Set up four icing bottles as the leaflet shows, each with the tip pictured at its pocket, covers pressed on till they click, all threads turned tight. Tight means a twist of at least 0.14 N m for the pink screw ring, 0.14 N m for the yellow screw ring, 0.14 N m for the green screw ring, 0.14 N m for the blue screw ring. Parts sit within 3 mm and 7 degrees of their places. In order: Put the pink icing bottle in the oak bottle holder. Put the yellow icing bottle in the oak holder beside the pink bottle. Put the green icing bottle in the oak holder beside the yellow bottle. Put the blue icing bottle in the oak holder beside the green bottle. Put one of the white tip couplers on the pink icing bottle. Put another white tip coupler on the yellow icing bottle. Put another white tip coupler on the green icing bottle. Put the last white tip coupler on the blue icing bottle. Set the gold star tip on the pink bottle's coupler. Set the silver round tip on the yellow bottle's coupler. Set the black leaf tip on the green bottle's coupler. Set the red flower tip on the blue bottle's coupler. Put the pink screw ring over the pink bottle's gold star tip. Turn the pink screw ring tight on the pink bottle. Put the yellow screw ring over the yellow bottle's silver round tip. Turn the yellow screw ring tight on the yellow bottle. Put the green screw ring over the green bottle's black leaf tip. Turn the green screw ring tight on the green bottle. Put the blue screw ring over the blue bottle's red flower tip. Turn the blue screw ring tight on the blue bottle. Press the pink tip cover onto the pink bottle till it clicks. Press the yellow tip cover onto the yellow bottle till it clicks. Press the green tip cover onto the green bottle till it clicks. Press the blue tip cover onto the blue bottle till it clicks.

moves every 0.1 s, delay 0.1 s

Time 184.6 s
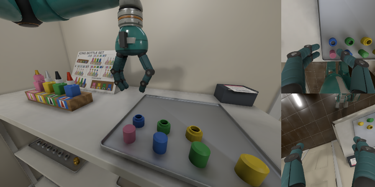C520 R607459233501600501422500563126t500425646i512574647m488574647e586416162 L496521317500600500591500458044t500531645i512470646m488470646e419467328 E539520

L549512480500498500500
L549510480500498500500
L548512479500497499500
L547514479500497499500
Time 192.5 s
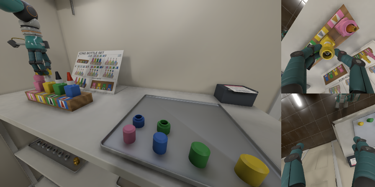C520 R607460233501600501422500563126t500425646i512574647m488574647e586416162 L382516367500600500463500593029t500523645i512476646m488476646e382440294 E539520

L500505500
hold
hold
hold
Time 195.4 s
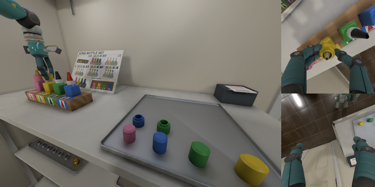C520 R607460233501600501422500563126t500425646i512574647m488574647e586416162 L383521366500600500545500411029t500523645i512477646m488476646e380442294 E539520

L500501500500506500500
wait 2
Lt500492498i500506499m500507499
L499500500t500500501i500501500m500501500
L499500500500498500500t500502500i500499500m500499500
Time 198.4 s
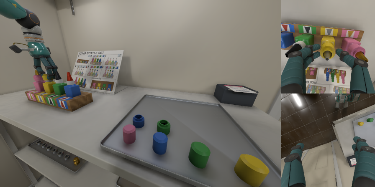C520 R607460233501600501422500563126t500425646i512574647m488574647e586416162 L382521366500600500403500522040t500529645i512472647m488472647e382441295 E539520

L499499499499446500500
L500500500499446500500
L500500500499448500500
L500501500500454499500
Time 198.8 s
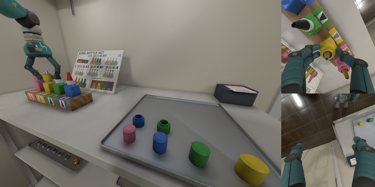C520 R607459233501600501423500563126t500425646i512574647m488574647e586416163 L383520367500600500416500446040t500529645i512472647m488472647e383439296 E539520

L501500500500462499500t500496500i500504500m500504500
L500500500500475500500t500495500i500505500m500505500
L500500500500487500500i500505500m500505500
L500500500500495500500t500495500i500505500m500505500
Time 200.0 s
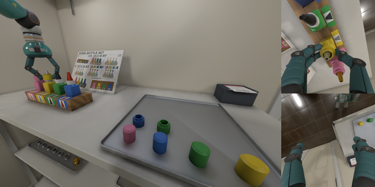C520 R607459233501600501423500563126t500425646i512574647m488574647e586416163 L383521367501600500418500443028t500524645i512478646m488478646e383439296 E539520

L500500500501555501500
L501500500501556500500
L501500501501556500500
L500500501501556501500
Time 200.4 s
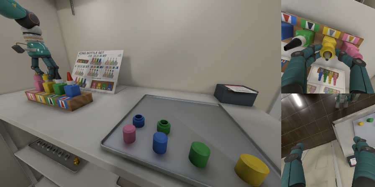C520 R607460233501600501422500563126t500425646i512574647m488574647e586416162 L383521366500600500402500522028t500524645i512478646m488478646e382440295 E539520

L500500500501556501500
L501500500500555500500
L501500500500555500500
L500500500501555500500
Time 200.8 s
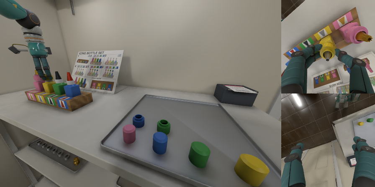C520 R607460233501600501422500563126t500425646i512574647m488574647e586416162 L383521366500600500451501587028t500524645i512478646m488478646e382441295 E539520

L500500500501556500500e497503498
L501500500501556501500
L501500500501556501500
L500500500501555500500
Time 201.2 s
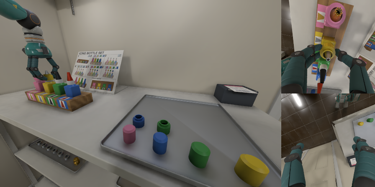C520 R607460233501600501422500563126t500425646i512574647m488574647e586416162 L383522366500600500532500595028t500524645i512478646m488478646e381442295 E539520

L500500500501555500500
L500500500501556500500
L500499500501556500500
L500499500501555500500
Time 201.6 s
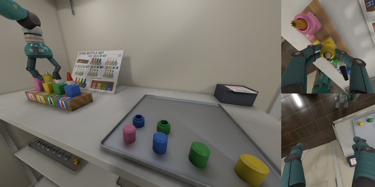C520 R607460233501600501422500563126t500425646i512574647m488574647e586416162 L383522366500600500592500540028t500524645i512478646m488478646e381442295 E539520

L500500500501555500500
L500500499501556500500
L500500499501556500500
L500500500500555500500e497504499
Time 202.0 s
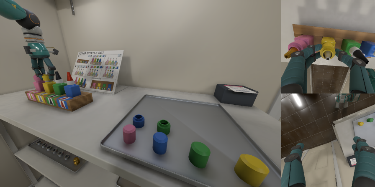C520 R607460233501600501422500563126t500425646i512574647m488574647e586416162 L383522366500600500591500459028t500524645i512478646m488478646e381442294 E539520

L500500500500554500500
L500500500501546500500
L500500499500535500500
L500500500500520500500
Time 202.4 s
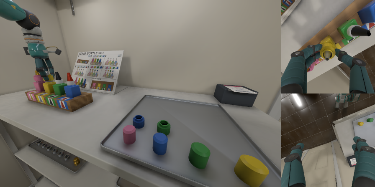C520 R607460233501600501422500563126t500425646i512574647m488574647e586416162 L383522366500600500541500409028t500524645i512478646m488478646e380443294 E539520

hold
hold
hold
Lt500492498i500506499m500506499
L500499500500499500500t500501500i500501500m500501500
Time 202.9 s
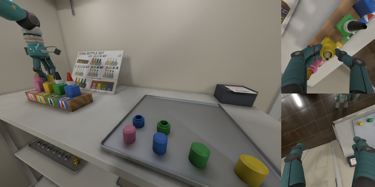C520 R607460233501600501422500563126t500425646i512574647m488574647e586416162 L383522366500600500530500405028t500524645i512478646m488478646e380443294 E539520

L500499500500498500500t500502500i500498500m500498500
L500500500500494500500t500503500i500497500m500497500
L500500500500482500500t500503500i500496500m500496500
L501500500499469500500
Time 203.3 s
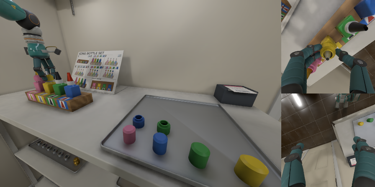C520 R607460233501600501422500563126t500425646i512574647m488574647e586416162 L383522366500600500538500407034t500527645i512475647m488476647e380443294 E539520

L501500500499458499500
L500500500499450499500m500498500
L500500500500447500500i500499500
L500500500499446500500
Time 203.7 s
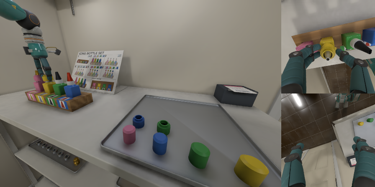C520 R607460233501600501422500563126t500425646i512574647m488574647e586416162 L383522366500600500587500450038t500529645i512473647m488473647e380443294 E539520

L500500500499446500500
L501500501499447500500
L500500501500447500500
L500500500500446500500e499502499
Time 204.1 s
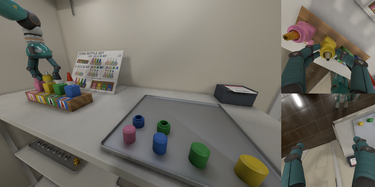C520 R607460233501600501422500563126t500425646i512574647m488574647e586416162 L383522366500600500596500528039t500529645i512473647m488472647e381442295 E539520

L500500500499446499500
L500500501499446499500
L499499501499446500500
L500500500499446500500
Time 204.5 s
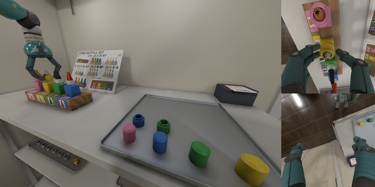C520 R607459233501600501423500563126t500425646i512574647m488574647e586416163 L383521368500600500546500589039t500529645i512473647m488472647e381441296 E539520

L500500500499446500500
L500500500499447500500
L500500500500447500500
L500500500500446500500
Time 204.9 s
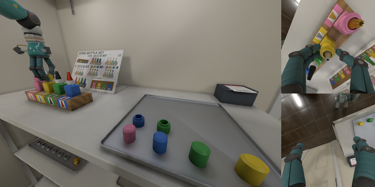C520 R607459234501600501423500563126t500425646i512574647m488574647e586416163 L383521368500600500468500595039t500529645i512473647m488472647e382441296 E539520

L499500500499446500500e499501500
L499500500499446499500
L500500500499446499500
L500501500499446500500
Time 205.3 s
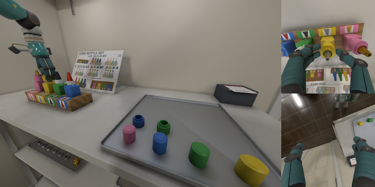C520 R607460233501600501422500563126t500425646i512574647m488574647e586416162 L382522366500600500409500542039t500529645i512473647m488472647e382441295 E539520

L500500500499446500500
L500500499499447500500
L500500499500447500500
L500500500500447500500
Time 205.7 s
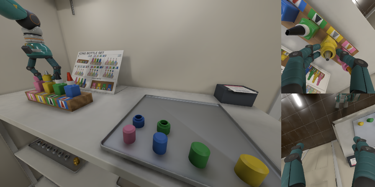C520 R607460233501600501422500563126t500425646i512574647m488574647e586416162 L382522366500600500407500463039t500529645i512472647m488472647e382440295 E539520

L500500500499453499500
L500500499499462499500t500496500i500504500m500505500e499502500
L500500500500476500500t500495500i500505500
L500500500500488500500i500505500m500505500
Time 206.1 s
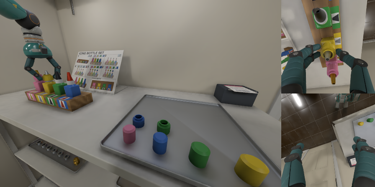C520 R607460233501600501422500563126t500425646i512574647m488574647e586416162 L383522366500600500447500415036t500527645i512474647m488474647e383440295 E539520

L500500500500495500500t500501500i500505500m500505500
L500500500500498500500i500500499m500506500
Lt500495499i500503499m500503499
L500500500500503500500t500487496i500506498m500505498
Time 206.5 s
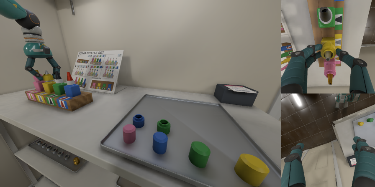C520 R607459233501600501423500563126t500425646i512574647m488574647e586416163 L383521367500600500454500411033t500528646i512477647m488479647e383439296 E539520

L500500500500514500500t500482495i500510498m500508497
L500500500500527500500t500487496i500509498m500507497
L500500500501541500500i500510497m500508497
L500500500501551500500m500509497
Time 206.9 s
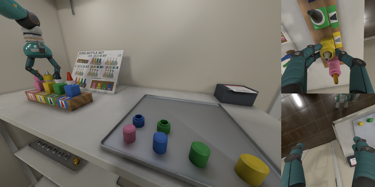C520 R607459233501600501423500563126t500425646i512574647m488574647e586416163 L383521367500600500430500428029t500524645i512477647m488478647e383439296 E539520

L500500501501554501500
L500500501501555501500t500487496i500511497m500510497
L500500500501556500500t500485495i500513497m500511497
L500500500500556500500t500484494i500513496m500512496
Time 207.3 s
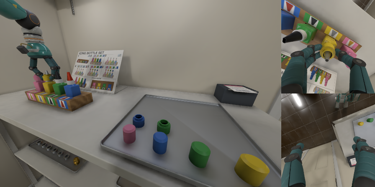C520 R607459233501600501423500563126t500425646i512574647m488574647e586416163 L383521367500600500400500501029t500524645i512477646m488478646e383440296 E539520

L500500501501556501500
L501500501501555501500t500484495
L501499500501555500500
L500500500501555500500e497503499
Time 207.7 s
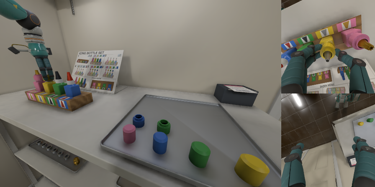C520 R607459233501600501423500563126t500425646i512574647m488574647e586416163 L383521367500600500434500575029t500524645i512477646m488478646e383440296 E539520

L500500500501556500500
L501500500501556500500
L501500500501556501500
L501500500501556501500
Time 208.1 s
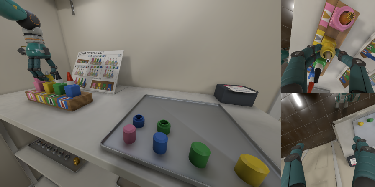C520 R607460233501600501422500563126t500425646i512574647m488574647e586416162 L383522366500600500511500599029t500524645i512477646m488478646e381442295 E539520

L500500500501555500500
L500500500501555500500
L500500500501556500500
L500500500501556500500
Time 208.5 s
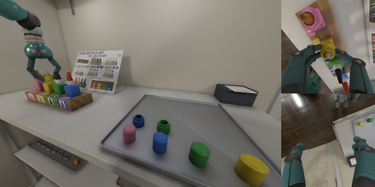C520 R607460233501600501422500563126t500425646i512574647m488574647e586416162 L383522366500600500581500559029t500524645i512477646m488478646e381442295 E539520

L500500500501555500500
L500500500501555500500
L500500500501556500500e497504499
L500500500500556500500
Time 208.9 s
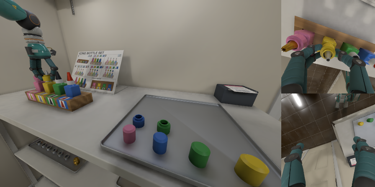C520 R607460233501600501422500563126t500425646i512574647m488574647e586416162 L383522366500600500598500480029t500524645i512478646m488478646e381442294 E539520

L501500500500556500500
L500500499501554500500
L500500499501546500500
L500500500500535500500
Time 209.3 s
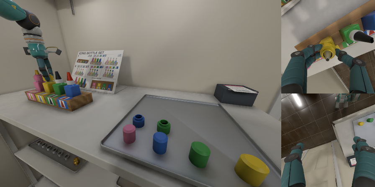C520 R607459233501600501423500563126t500425646i512574647m488574647e586416163 L383522367500600500553500415029t500524645i512478646m488478646e381442295 E539520

L500500500500520500500
hold
hold
hold
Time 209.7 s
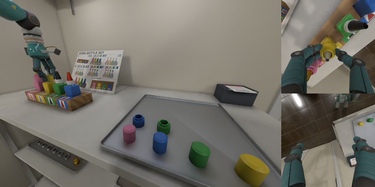C520 R607460233501600501422500563126t500425646i512574647m488574647e586416162 L383522366500600500530500405029t500524645i512478646m488478646e380443294 E539520

Lt500492497i500507498m500506498
L500500500500499500500t500499500i500501500m500501500
L500500500500498500500t500502500i500499500m500498500
L500499500500494500500t500502500i500497500m500497500
L500500500500482500500t500503500i500496500m500496500
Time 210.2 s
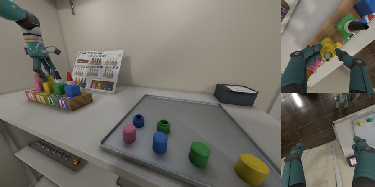C520 R607460233501600501422500563126t500425646i512574647m488574647e586416162 L383522366500600500533500406032t500526646i512476646m488477646e380443294 E539520

L501500500499469500500
L501500500499458500500t500502500
L500500500499450500500
L500500500500447500500m500499500
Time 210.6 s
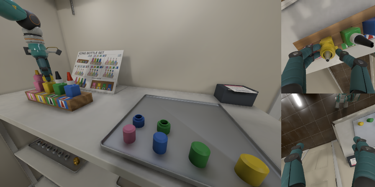C520 R607460233501600501422500563126t500425646i512574647m488574647e586416162 L383522366500600500575500434038t500529646i512473646m488474646e381442294 E539520

L500500501500446500500m500499500
L500500501499447499500e499502500
L500500500499447499500m500499500
L500500501499446500500i500499500
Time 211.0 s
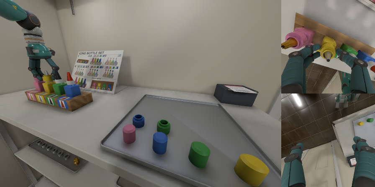C520 R607460233501600501422500563126t500425646i512574647m488574647e586416162 L383522366501600500600499508039t500529646i512473646m488473646e381442294 E539520

L500500500499446500500
L501500500500446500500
L500500500499446500500
L500500501499446500500
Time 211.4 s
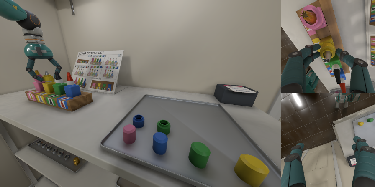C520 R607460233501600501422500563126t500425646i512574647m488574647e586416162 L383522366500600500563500578040t500529646i512472647m488472646e381442294 E539520

L499500501499446500500
L499500500500446500500
L500500500500446500500
L500499500499447499500e499502500
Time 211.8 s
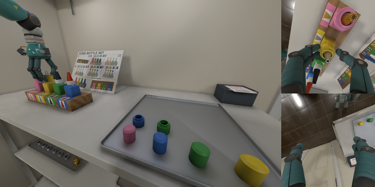C520 R607460233501600501422500563126t500425646i512574647m488574647e586416162 L383523366500600500487500599040t500529646i512472647m488472646e382441295 E539520

L499500500499447499500
L500500500499446500500
L500500500499446500500
L500500500499446500500
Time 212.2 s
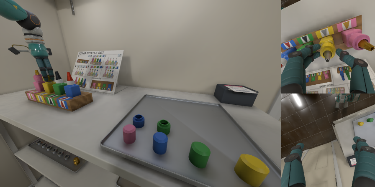C520 R607460233501600501422500563126t500425646i512574647m488574647e586416162 L383522366500600500419500559040t500529646i512472647m488472646e382441295 E539520

L499500500499446500500
L500500500500446500500
L500500499500446500500
L500500499499446499500
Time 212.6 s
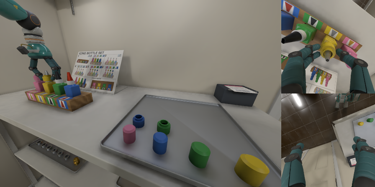C520 R607460233501600501422500563126t500425646i512574647m488574647e586416162 L382522366500600500402500482040t500529646i512472647m488472646e382441295 E539520

L500500499499448499500e499501500
L500500500499454500500
L501500500500462500500t500495500i500504500m500504500
L500501500500476500500i500505500m500505500
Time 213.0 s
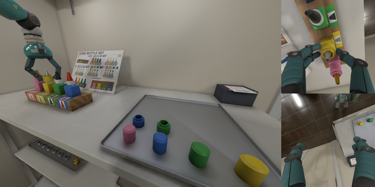C520 R607460233501600501422500563126t500425646i512574647m488574647e586416162 L382522366500600500439500421040t500529646i512472647m488472646e382440295 E539520

L500500500500488500500t500495500
L500500500500495500500t500501500i500505500m500505500
L500500500500498500500t500501500i500501500m500501500
Lt500490497i500506498m500506498
